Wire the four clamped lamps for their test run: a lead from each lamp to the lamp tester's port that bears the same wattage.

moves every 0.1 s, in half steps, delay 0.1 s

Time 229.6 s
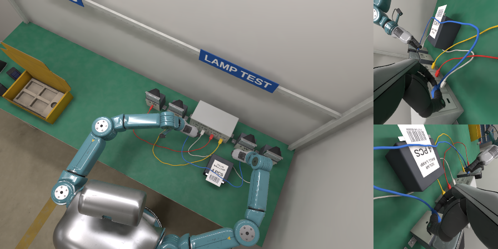C569 R590801321539588529413525542002t517534606i519557608m507545562e573755233 L527800354521589541411500546006t517468607i518440608m506455562e426762341

hold
hold
R500516502498502500500 L500516502498500500500
R501534506496502503500 L503534504496500499500
R504552507495502503500 L503554505493500497500e500528502
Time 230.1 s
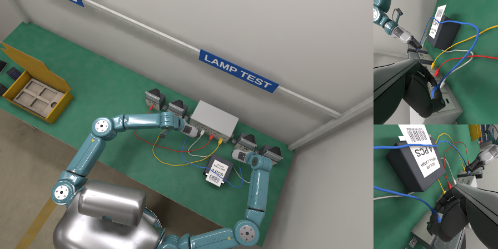C569 R590804321538588527413525543002t517534606i519557608m507545562e573757234 L527803354521589540411500546006t517468607i518440608m506455562e426764341

R504560509495502503500 L504562507493498497500
R505554513495504503500 L504554511
R508540517 L507540515498500498500
R507522515 L507522515
R506508509e495494515 L504508509
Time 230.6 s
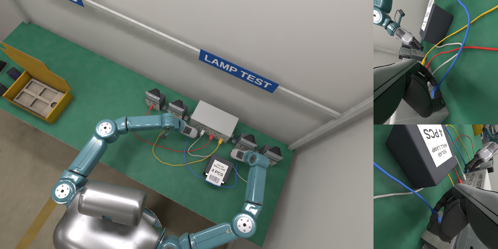C569 R592815324537590523413524544002t517534606i519557608m507545562e572761240 L528815357522590537411503545006t517468607i518440608m506455562e427771341

Re498492509 L503500504
R500498502
hold
hold
hold
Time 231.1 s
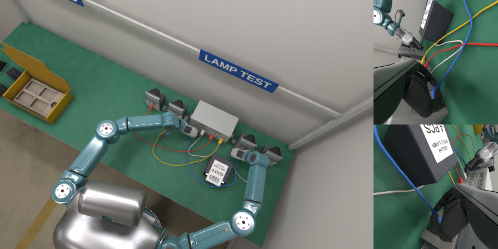C569 R592816325537590523413524544002t517534606i519557608m507545562e571760241 L529815358522590537411503545006t517468607i518440608m506455562e428772340

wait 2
R502500502 L500500502
R503500504502502498500 L503500505
R503500505 L503500505500500502500
R503500504 L503500504
R503500504 L501500504
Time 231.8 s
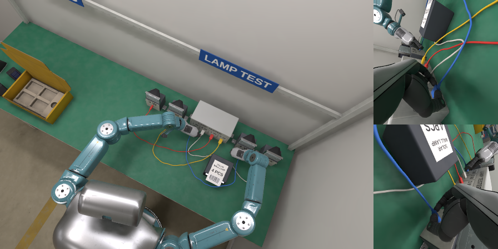C569 R592816326538589524414525545002t517534606i519557608m507545562e571760241 L529816359522590537411503545006t517468607i518440608m506455562e429772340

R501500504 L501500506
R501500506 L501500506
R503500505 L501500506
R503500505i501494496 L501500506
R503500505t501506498 L503500505t501495498
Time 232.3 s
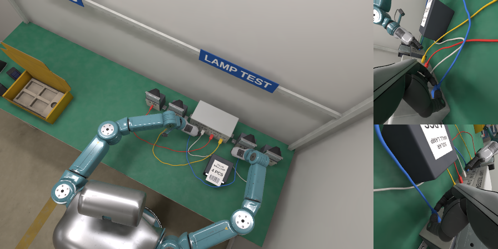C569 R593815327538589523414525544002t518534606i519557607m507545562e571761243 L530815360521590537411503545006t517468607i518440607m506455562e430772339

R503500505t501507497i502493495 L503500505t501494497i501506497
Rt501509496i502492495 Lt501493497i501507497
Rt500510496i502491495 Lt500492496i501508496
Rt500511495i501490494 L499502504t500491496i502509495
Lt500490496i502510495
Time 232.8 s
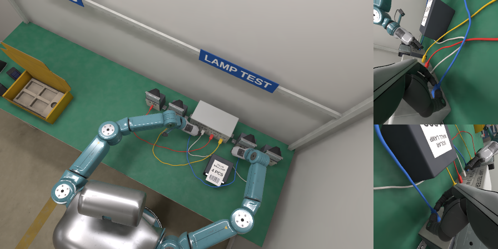C569 R593815327538589524414525544001t519534607i520557607m507545562e571761243 L530815360521590537411503545006t519467606i518440607m506455562e430772339

hold
hold
Rt501516491i503485490m500500501 Lt501485492i503515491m500500501
Rt501520488i504482487 Lt502480489i504518488
R505500503i504481487 L501502506503500505500i504519488
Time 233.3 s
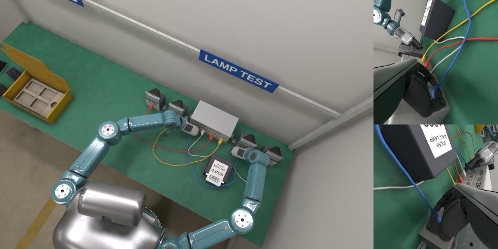C569 R593815327538589524414525544001t518534607i519557607m507545562e571761243 L530815360521590537411503545005t518467606i518440607m506455563e430772339

R505500505t502521488 L502502508506500509500t502479488
R506500507 L502500510502498502500m500500499
L500502510496498491500i504520487
R506500509 L498502513491500486500
R506500511 L499502515491500486500
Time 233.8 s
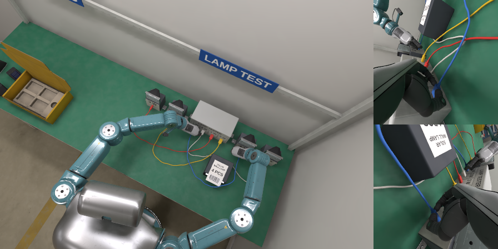C569 R593815327538589523414525544001t519535607i519557607m507545563e570761244 L530815360522590537411503545005t519467606i519439608m506455563e430773339

L501500514499498496500
R508500511 L503502514506498507500
hold
L502500508
L499500506500498502500
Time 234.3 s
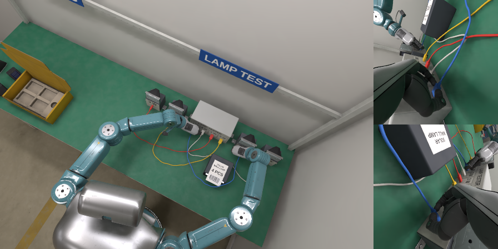C569 R594815329538589524414525544000t520536607i519557608m507545563e570761246 L530815361523590537411504545005t519467606i518439608m506455562e430773339

hold
hold
L499502506500500500500
hold
hold
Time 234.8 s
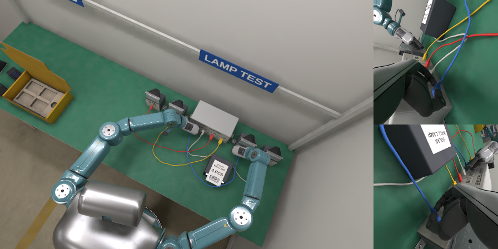C569 R594815329538589523414525544000t520536607i519557608m507545563e570761246 L531815362522590537411503545005t519467606i518439608m506455562e431773339

Rt500519487i504480485m500500499
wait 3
R502498502t500518489i504482487 L498500500500500500500t501482490i504519488
R500498500500500500500t500509496i502491495 L500500498t500491496i502509495
Rt500499500i501500500 L500500498t501500500i501500500
R500500498i500501500 Lt500501500i500499500
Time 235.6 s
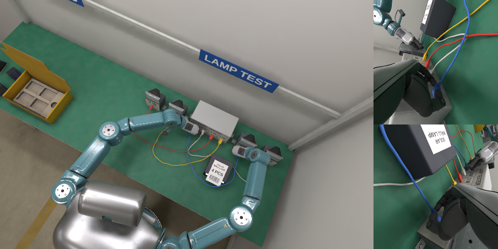C569 R594815329538589524414525544000t520536607i519557608m507545562e570761246 L530815362522590537411503545005t518467606i518439608m506455562e431773339

R497500496502500500500t500498500i499502500 L497500495t500502500i499498500
R496502493t500498500i499503500 L496502491500502502500t500503501i499498500
R495502485505500497500t500497501 L492502483503502504500t500502500
R494502479507500496500 L490504480503502504500e487488509
R494502483506500499500t500499500i500502500m500500502 L492502481503502504500m500501505
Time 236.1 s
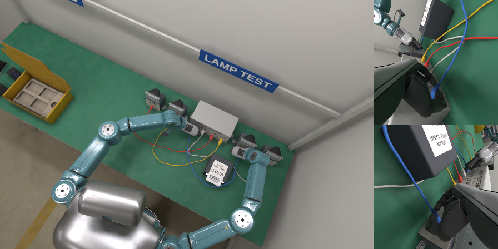C569 R593815327539589525414525544005t519533607i519560608m507545562e571761242 L529816360521590538411502546009t519470607i518437608m506455562e430772339

R496500491504498499500t499501499m500499506 L496502489t499500500m500502507
Rm500498507 Lm500501508
Ri499500500m500499507 Lm500500506
R500500500t499500499m499500506 Lm500500505
hold
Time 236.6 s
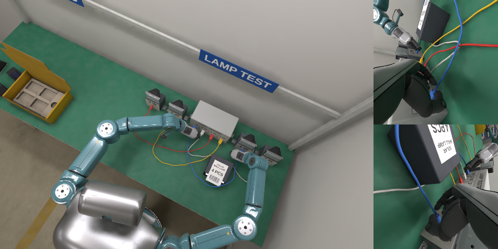C569 R593815325540587529414525545005t518532607i518562608m507543570e573761237 L528816357520590539411500546009t518470607i518436608m506456572e428771340

Rm500500502 Li500500499
Rt500505500i501494500m500500502 Lt500495500i501506500
R500502500 L500502500
Rt500504500i501494499
Ri501494499 Li500506500
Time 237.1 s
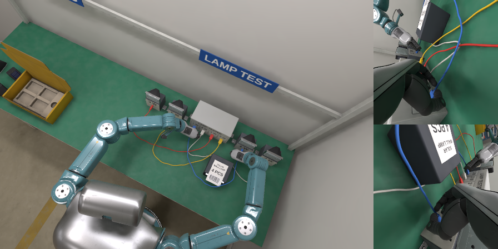C569 R592816325540587528414525545000t518537606i519557608m506543574e573761237 L528816357520590539411500547002t518466607i519442608m506457574e428771340

Ri501495499 Lt500499500i500506500
Rt500501500i501495500 Lt500498499i501506499
Rt500503500i500501500 Lt500497500i501506499
Rt499504500 Lt500497500i501506498
Rt500500499i500498499 Lt500497500
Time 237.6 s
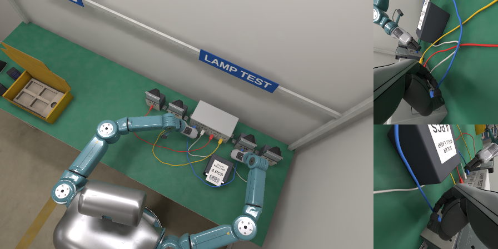C569 R592816325540587528414525545000t518538607i519555609m506543574e573761237 L528816357520590539411500547000t518464607i519448609m506457574e428771340

Rt500503497i500493496m500500498 Lt500500499i500502498
Rt501505496i501491495m500500497 Lt500496497i501505496m500500499
Rm500500497 Lm500500497
Rm500500497 Lt500495498i501506497
Rm500500497 Lt500496498i501505497m500500497
R502500502t500506497m500500497 Lt500495498i501506497m500500497
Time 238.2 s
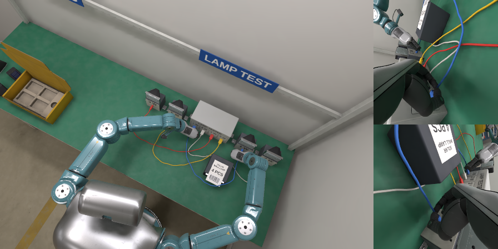C569 R592816325540587528414525545000t518538606i519553608m506543571e573761237 L528816357520590539411500546000t518463606i519448608m507456571e428771340

R503500504i501493496m500500497 Li501506496m500500497
R503498505t500507496i501492495m500500497 L500500502t500494497i501507496m500500497
R504498507t501509496i502491495m500500497 L501500504t501493497m500500497
R506498509t500510495i502489494m500500497 L503500505i502507495m500500497
R506498511t501511494i503488493m500500497 L504500507m500500497
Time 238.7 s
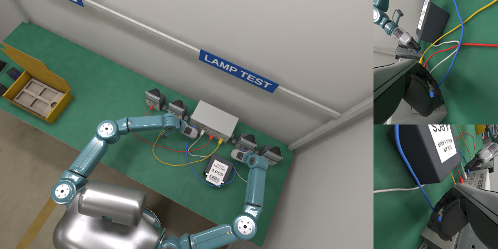C569 R593816325540587528414525544000t519538606i519553607m506543566e572762238 L528816357520590539412500547000t518463606i519448608m507456567e429771340

R507498513t501512493i503487492m500501498 L502500510t501492496i502509495
R509496513t501513493 L502502510t499495497i498506496m500499499
R509496514m500501499 L504502511t499497499i498504498m500499501
R510496518 L505502515t500496498i501505497m500500503
R510496518 L504502518t500495498
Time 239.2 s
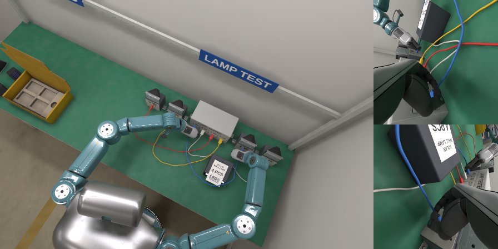C569 R593816325539588528414525544000t519539605i519552607m506545563e572762239 L529816358520590538412500547000t518463606i519449608m507456565e429771340

L504502518t500494498i501506497
L504502518i501506497m500500501
Lt499493498i501507497
Lt499493497i501507496
hold
Lt499492497i501508496
Rt501515492i503485491 Lt500491496i502509495
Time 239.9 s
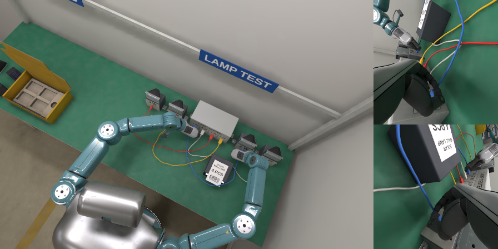C569 R593816325539588528414525544000t519539605i519552607m506545563e572762239 L529816358520590538412500547000t519463605i519449607m507456567e430771339

Rt502520487i505481486 L504502520
R508496521t502521486i505480485 L504504520t498491496i499509495
L504504522t499490496
R507494523 Li502510494
L505504524t499489495
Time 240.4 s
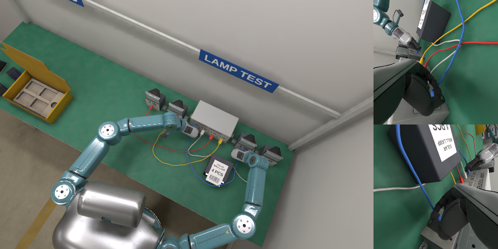C569 R593816325539588528414525544000t520539604i519552606m506545563e572762239 L529816358520590538412500547000t520462605i520449607m507456567e430771339

Li502511493
L503502524
Lt499487494i502512492
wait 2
R506496517t501517490i504483489 L504502518t499486493i502513491m500500498
R502498512t500513493i503486492m500501499 L504502509m500500497
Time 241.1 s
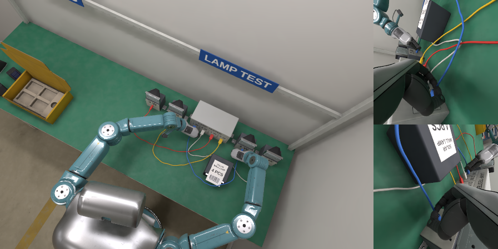C569 R593816325539588528414525544000t520539604i519552606m506545563e572762239 L529816358520590538412500547000t520462605i520449607m507456567e430772339

R499498504t499509496i502490495 L502500502t499489495i502511494
R496500499t499507497i501492496 L499500496t498491496i501509495m500499498
R497500496t499506497i501493496 L499500494t498493497i501507496m500499498
R497500495t499505498i500494497m500500501 L499500494i501507496
Rt499502500i497498499m500499501 Lt498496498i500505497
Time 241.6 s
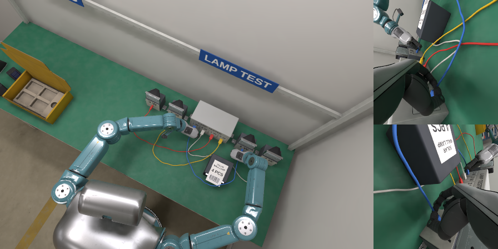C569 R592816325540587529414525545000t520539605i524550607m506546562e573762236 L529816357520590539411500546000t520462605i521450607m507455563e429771340

Rm500499502 Lt498497499i499503498
Rt499503499i500497498 Lm500500501
Rm500500502
Ri501496497
Lm500500501
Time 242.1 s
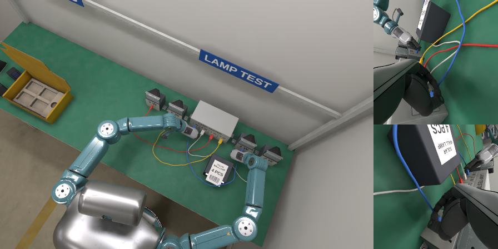C569 R592816324540587528414525545000t518538606i519552608m506545564e573762236 L529816357520590539411500546000t518462606i519450608m507455564e429771340

hold
Lm500501501
Rt500502499i500497498m500499501 Lt500497499i500502498m500501502
Rt500498500i500503499m500499504 Lt499502501i499495499m500501505
Rt500493502i499509500m500500506 Lt499507501i498488500
Rt500492501i498511500m500500506 Lt500509502i499486500
Rt500494500i498509500m500500506 Lt500508501i499490500m499500502
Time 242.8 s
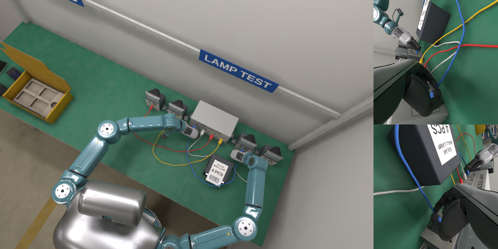C569 R592816324540587528414525545001t518534607i519557608m506544570e573762236 L529816356520590538412500547003t517466607i518442608m507456569e429771340

Ri499504500 Lt500504499m499500505
Rm500500502
Lt500500499
hold
hold
R498496500 L498494500
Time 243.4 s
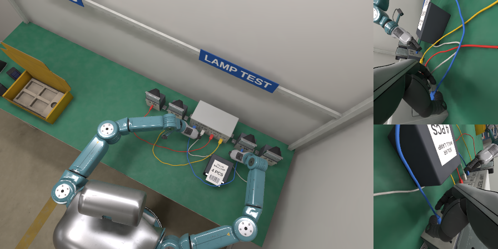C569 R592816324540587528414525545009t517530606i518564608m506544574e573762236 L529816356520590539411500547012t517472606i518434608m506456574e429771340

R496488499e500488498 L497486496
R493472493e500480490 L496472493
R489454488 L491454487
R488444480 L488446480
R492444473 L485446477e481462506
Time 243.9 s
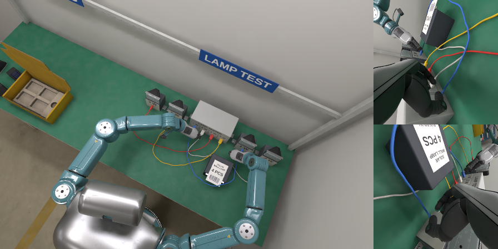C569 R590807322540587529414525545009t517530606i518564608m506544574e573757233 L527807354520590539411500547012t517472606i518434608m506456574e427766341

R497456474 L486456480
R498470480 L489470486
R498486490 L494486491
L498494498
R500498500
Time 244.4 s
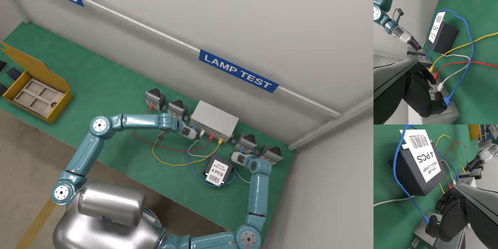C569 R589800317540587528414525545009t517530606i518564608m506544574e574755228 L525800351520590539411500546012t517472606i518434608m506456574e424761342

hold
hold
R495486487t500497500i500503500 L493488487t500503500i500497500
R486472472t499492500i499508499 L486472472t499509501i499492500
R477454456t498487502i498513500 L477454456t498514503i498487502
R473444446t497485506i498516506 L472444444t497515508i498485509
